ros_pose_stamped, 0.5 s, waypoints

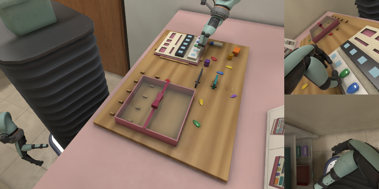R 136 -235 552, 67 57 -47, -5 -60 -80, 81, tips 13 -10 103, 18 89 104, 3 90 105. L 402 430 854, -18 -7 -98, -29 96 -2, 11, tips 14 -23 90, 14 -56 91, 6 -37 61. Base. Camera 661 -176 1255, -47 48 -74, 74 68 -2
right_pose: {position: {x: 0.1356, y: -0.2354, z: 0.5516}, orientation: {x: -0.838, y: 0.183, z: -0.312, w: 0.409}}
right_gripper: {position: 0.0806}
right_thumb: {thumb_x: 0.0127, thumb_y: -0.0105, thumb_z: 0.1033}
right_index: {index_x: 0.0178, index_y: 0.0891, index_z: 0.1042}
right_middle: {middle_x: 0.0034, middle_y: 0.0897, middle_z: 0.1053}
left_pose: {position: {x: 0.4018, y: 0.4301, z: 0.8540}, orientation: {x: 0.142, y: -0.985, z: 0.023, w: 0.092}}
left_gripper: {position: 0.0108}
left_thumb: {thumb_x: 0.0143, thumb_y: -0.0230, thumb_z: 0.0903}
left_index: {index_x: 0.0145, index_y: -0.0559, index_z: 0.0915}
left_middle: {middle_x: 0.0057, middle_y: -0.0368, middle_z: 0.0614}
base: {forward: 0.0000, left: 0.0000, turn_left: 0.000}

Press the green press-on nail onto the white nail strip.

right_pose: {position: {x: 0.1355, y: -0.2354, z: 0.5516}, orientation: {x: -0.838, y: 0.183, z: -0.311, w: 0.410}}
right_thumb: {thumb_x: 0.0126, thumb_y: -0.0103, thumb_z: 0.1033}
right_index: {index_x: 0.0178, index_y: 0.0890, index_z: 0.1043}
right_middle: {middle_x: 0.0034, middle_y: 0.0896, middle_z: 0.1053}
left_pose: {position: {x: 0.3941, y: 0.4274, z: 0.8483}, orientation: {x: 0.142, y: -0.985, z: 0.024, w: 0.094}}
left_gripper: {position: 0.0106}
left_thumb: {thumb_x: 0.0138, thumb_y: -0.0223, thumb_z: 0.0902}
left_index: {index_x: 0.0145, index_y: -0.0560, index_z: 0.0915}
left_middle: {middle_x: 0.0057, middle_y: -0.0368, middle_z: 0.0622}
